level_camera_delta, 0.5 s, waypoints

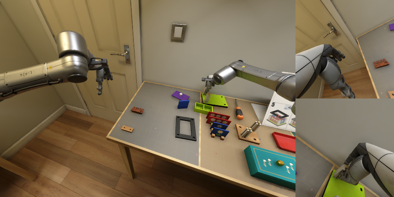R 414 503 676, 5 99 14, 27 -14 95, 7, tips 16 34 134, 17 65 135, 7 49 68, -11 46 60. L -203 327 478, 0 100 0, -7 0 -100, 104, tips 9 10 133, 25 -112 135, 7 -113 135, -11 -113 131. Camera 565, 0 66 75, 100 0 0

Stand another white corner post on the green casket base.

R500500500500500500501t500499500i500501500m500500500r500500500 L500500500
